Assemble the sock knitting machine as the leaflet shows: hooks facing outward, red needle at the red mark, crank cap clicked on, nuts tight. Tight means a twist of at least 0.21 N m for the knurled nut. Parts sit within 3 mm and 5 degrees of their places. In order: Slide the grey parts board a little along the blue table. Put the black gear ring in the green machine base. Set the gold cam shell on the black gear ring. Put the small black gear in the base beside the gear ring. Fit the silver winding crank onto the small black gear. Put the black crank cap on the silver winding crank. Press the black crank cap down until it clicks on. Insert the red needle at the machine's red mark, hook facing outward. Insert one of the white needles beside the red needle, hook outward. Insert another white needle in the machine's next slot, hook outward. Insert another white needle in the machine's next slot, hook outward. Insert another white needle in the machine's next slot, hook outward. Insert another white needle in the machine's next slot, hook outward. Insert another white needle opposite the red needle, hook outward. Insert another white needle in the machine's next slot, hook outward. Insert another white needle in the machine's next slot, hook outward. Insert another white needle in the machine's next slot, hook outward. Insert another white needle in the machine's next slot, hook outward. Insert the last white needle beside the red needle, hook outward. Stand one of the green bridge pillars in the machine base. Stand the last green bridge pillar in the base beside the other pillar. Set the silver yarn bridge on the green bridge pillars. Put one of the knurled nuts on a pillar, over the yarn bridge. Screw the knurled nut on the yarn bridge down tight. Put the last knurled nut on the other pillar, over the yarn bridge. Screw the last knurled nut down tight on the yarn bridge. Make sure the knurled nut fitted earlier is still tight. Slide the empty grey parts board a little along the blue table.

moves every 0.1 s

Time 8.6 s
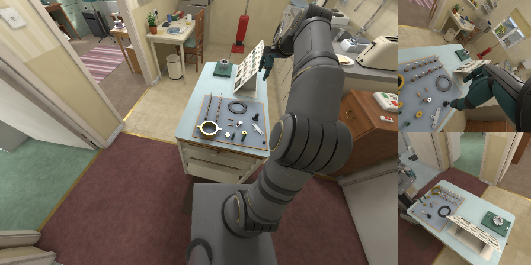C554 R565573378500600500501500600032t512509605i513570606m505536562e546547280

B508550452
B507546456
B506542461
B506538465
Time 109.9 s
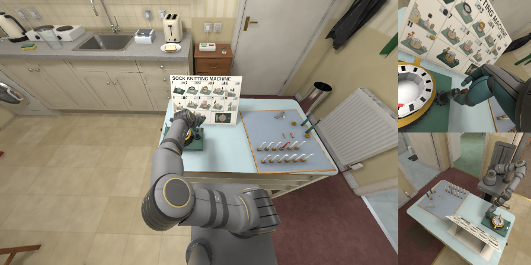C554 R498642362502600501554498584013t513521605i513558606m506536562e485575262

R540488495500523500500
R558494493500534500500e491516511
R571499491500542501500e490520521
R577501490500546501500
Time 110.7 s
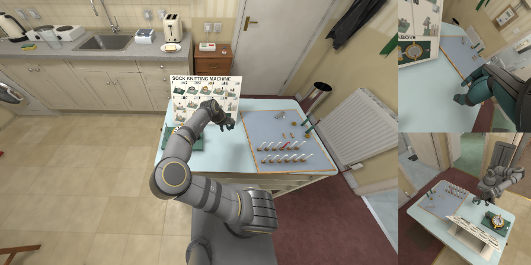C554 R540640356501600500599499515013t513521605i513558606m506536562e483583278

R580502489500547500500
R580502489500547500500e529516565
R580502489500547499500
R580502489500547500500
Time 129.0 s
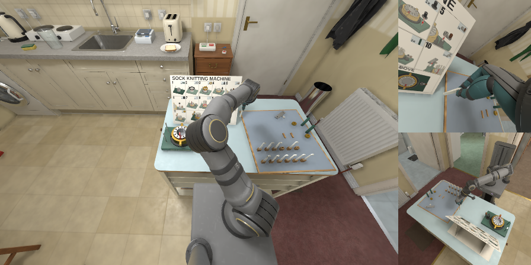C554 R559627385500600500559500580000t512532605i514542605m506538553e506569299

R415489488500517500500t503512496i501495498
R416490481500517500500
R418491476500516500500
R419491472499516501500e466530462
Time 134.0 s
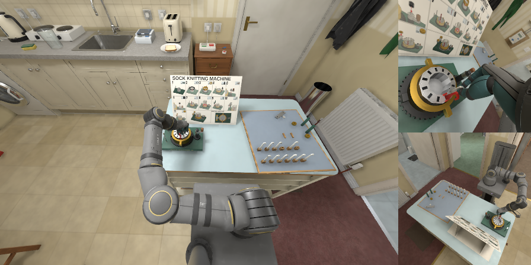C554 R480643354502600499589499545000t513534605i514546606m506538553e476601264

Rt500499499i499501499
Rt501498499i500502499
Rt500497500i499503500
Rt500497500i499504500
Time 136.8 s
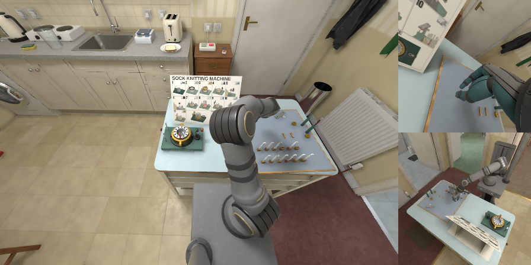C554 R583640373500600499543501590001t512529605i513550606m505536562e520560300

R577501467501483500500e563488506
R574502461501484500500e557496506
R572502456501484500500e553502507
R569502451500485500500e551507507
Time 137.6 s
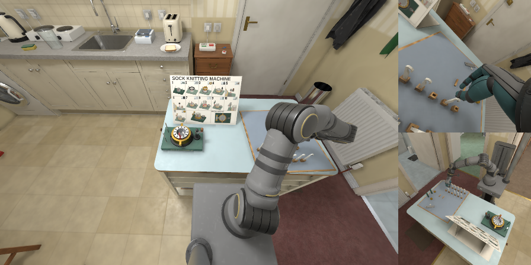C554 R628641342500600500510500600001t512529605i513550606m505536562e556562304

R556505444500487500500e554523496
R545508453500489500500
R532513466500493500500
R518514480500496500500
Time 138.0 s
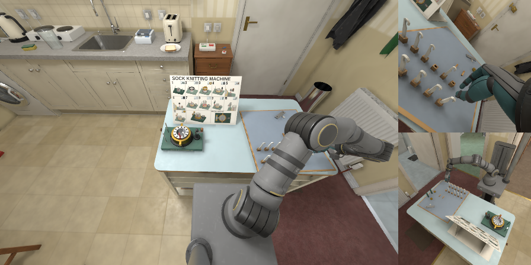C554 R642644328500600500498500600001t512529605i513550606m505536562e572569302

hold
R503505497
hold
hold
hold
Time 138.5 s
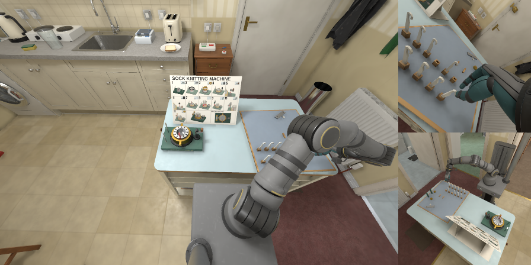C554 R644646326500600500497500600001t512529605i513550606m505536562e575571302

hold
hold
R499499500
hold
hold
R499500501
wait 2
R499505500t500498500i499502500
R499510499
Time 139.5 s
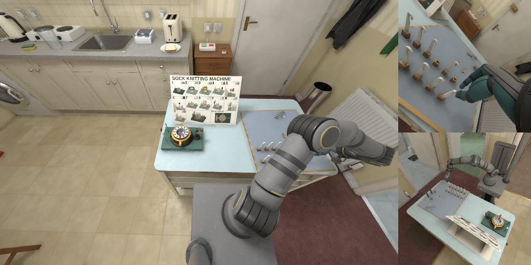C554 R643646326500600500497500600002t512529605i513550606m505536562e575571302

R500514499i500501500
R500514500
R500511500
hold
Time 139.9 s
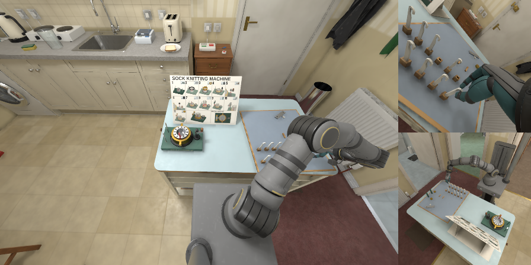C554 R643651326500600500497500600004t512527605i513551606m505536562e576572302

hold
hold
hold
Rt500506500i500495500
hold
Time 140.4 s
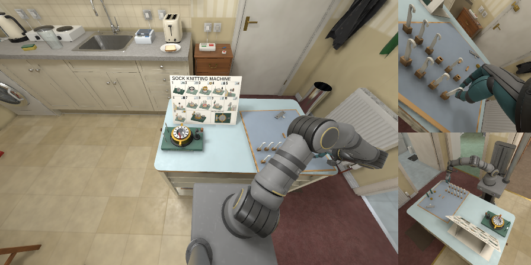C554 R643651326500600500497500600001t512530605i513549606m505536562e576572302

Rt501506500i501494500
Rt500506499i501494499
R500495501
R500486501t501508497i502492497m500500498
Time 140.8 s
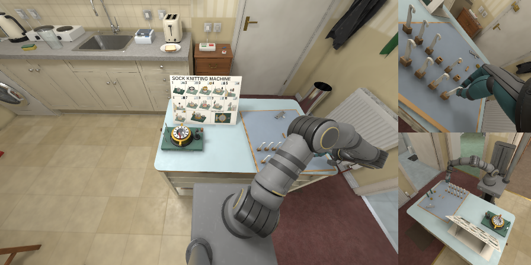C554 R643651326500600500497500600000t512533605i514545606m505536562e576572302

R500476501t501509497i501491497m500500497
R499467500t501509497i501491497
R497457503m500500497e487485495
R494446507500501500500e482481494
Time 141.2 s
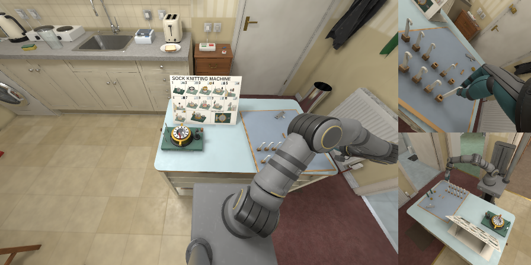C554 R643640326500600500497500600000t512534605i514545606m505537558e573568301

R486447516500502500500m500500497e476480496
R477459526500504500500
R465475538500505501500
R454487549500506501500m500500498
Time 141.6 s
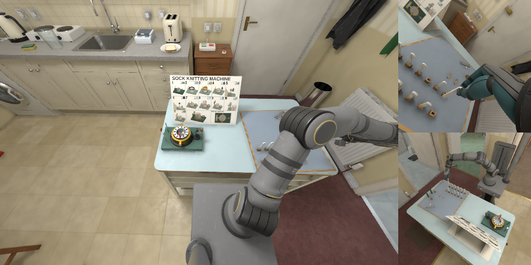C554 R635627335500600500502500600000t512534605i514544606m505537556e564562300

R446493556500507501500
R441495559500508500500
R438496558500508500500m500501498e452489497
R436495556500509500500e454492497
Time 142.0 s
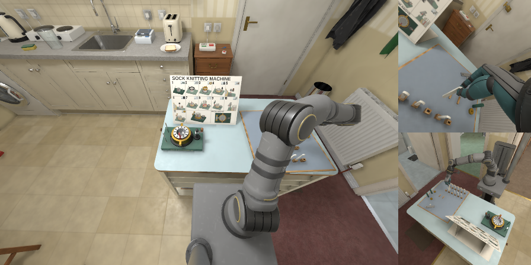C554 R616625354500600500510500599000t512534605i514544606m505537553e549557299

R434495553500509500500e455494495
R431495550500509500500e456495493
R428496545500509500500e456497491
R424496540501509500500e454500489
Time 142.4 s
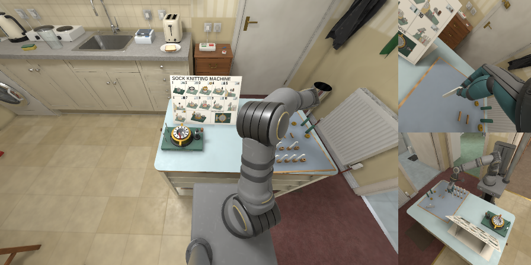C554 R594624370500600499521501598000t512534605i514544606m505538553e535555298

R422496533501509500500e451503487
R419495526501509500500e448507485
R417495518500509500500e445510482
R416495511500509500500e443515478
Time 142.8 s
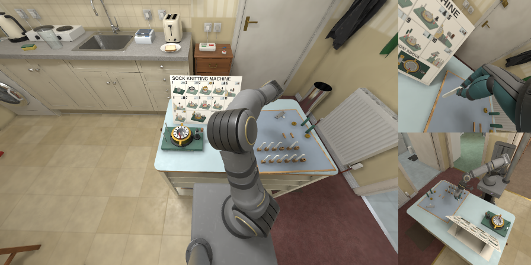C554 R568623378500600500531500595000t512534605i514544606m505538553e518557293

R415495503500509500500e442520474
R415495497500509500500e442525470
R416495490500509500500e445528465
R417496485500509501500e450531462
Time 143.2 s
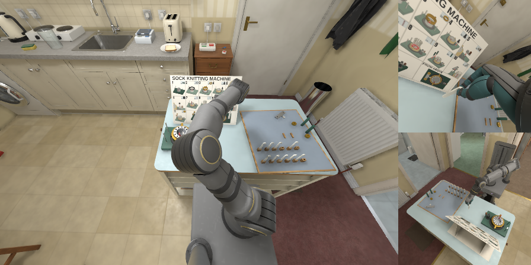C554 R540621377501600500541500591000t512534605i514544606m505538553e499564284

R418496480500509501500e456533460
R419496477500508501500e462534459
R420496474500508500500
R421496472500508500500
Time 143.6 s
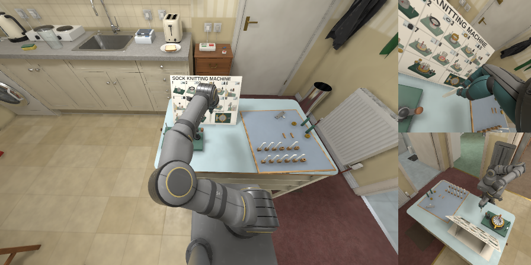C554 R514620370500600501549499587000t512534605i514544606m505538553e486575271

R422497470500508500500
R423497469500508500500
R433503472499507500500e489526477
R450513478499505501500e491523484
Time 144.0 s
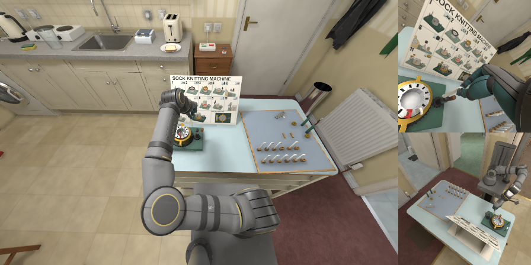C554 R489619360501600501556499583000t512534605i514544606m505538553e480584260

R469524486499503501500
R484533493
R493531497
R498521500t502509497
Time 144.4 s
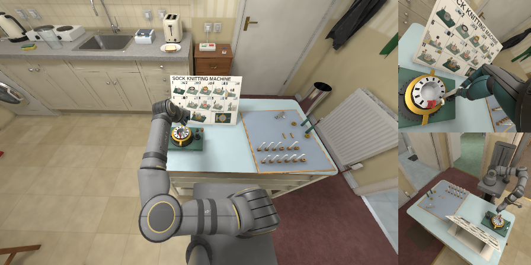C554 R483629358500600501558499582000t512534605i514544606m505538553e478591257

hold
R501503501
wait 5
R502499501
hold
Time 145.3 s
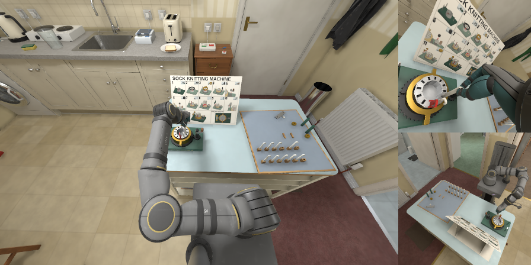C554 R483631358500600500558500582000t513534605i514544606m505538553e478591257

hold
R502501500500504500500
R503502500500508500500
R503503500500508500500
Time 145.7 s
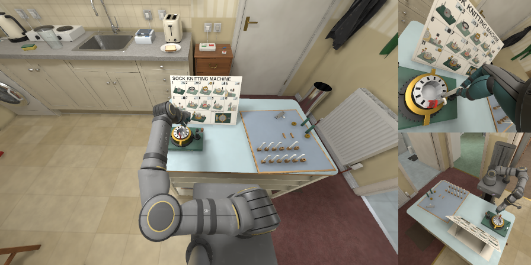C554 R483631358500600501560499580000t513534605i514544606m505538553e478592257

R502503501
R501503501
hold
R501503500
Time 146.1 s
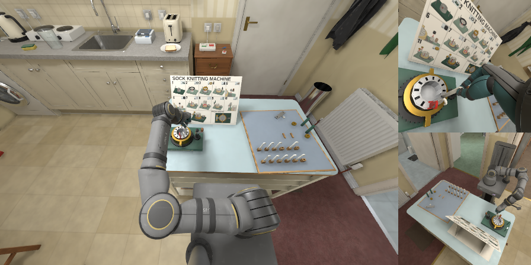C554 R484632358500600501564500577000t513534605i514544606m505538553e477593258

R501504500
R501505500
R501504501
R501503501
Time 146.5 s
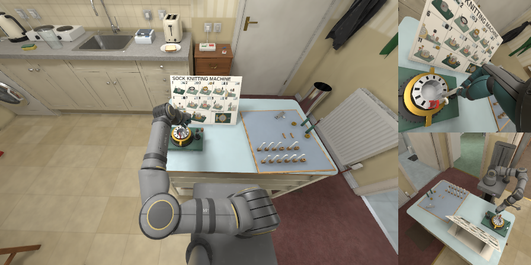C554 R484633358500600500564500577000t513534605i514544606m505538553e477594258

hold
hold
hold
R501511500501500500500
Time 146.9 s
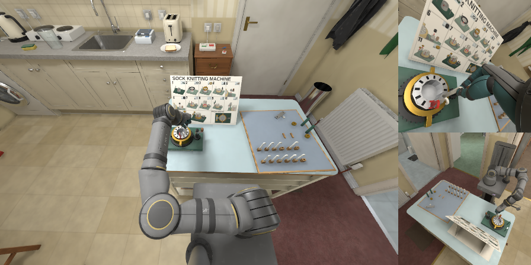C554 R484634358500600501564500577000t513534605i514544606m505538553e477594258

R501521499
R501527499502500500500
R501525499e498513495
R501517500e498511498
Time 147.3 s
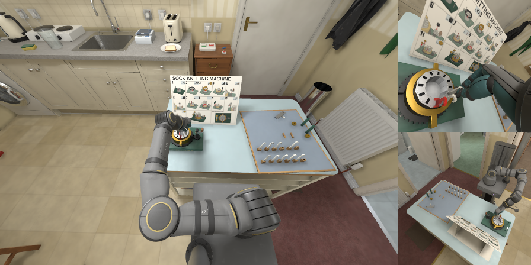C554 R484642357500600502564498577000t513534605i514544606m505538553e477597256

hold
R501503500
hold
hold
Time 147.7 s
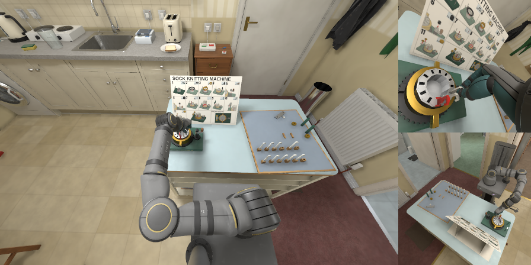C554 R484643357500600503564498577000t513534605i514544606m505538553e476599256

hold
Rt501504499i501496499
Rt500499500i500499500
Ri500501500
Rt500498500i500501500
Rt500498500i499502500
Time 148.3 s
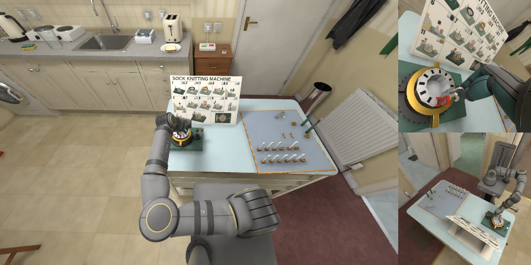C554 R484643357500600503564498577000t512531605i514544606m505538553e476599256

Rt500498500i499504500
Rt500497499i499507499
Ri499508498
Rt501497500i500505499
